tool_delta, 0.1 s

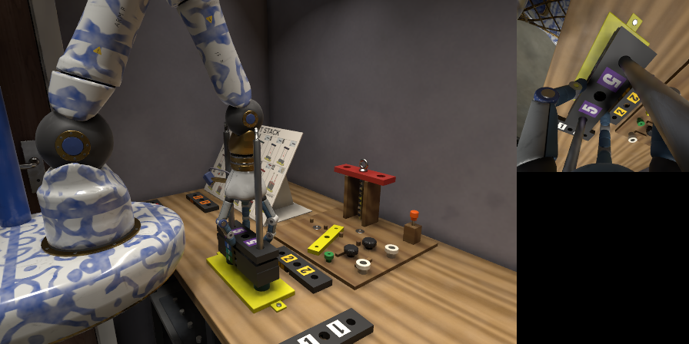R -36 327 647, -3 100 -1, 83 3 56, 73, tips 0 -34 148, 46 29 149, -37 26 147. Base. Camera 431, -1 28 96, 100 3 0

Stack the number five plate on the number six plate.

R500499504500499500485t500534485i497475498m500475496
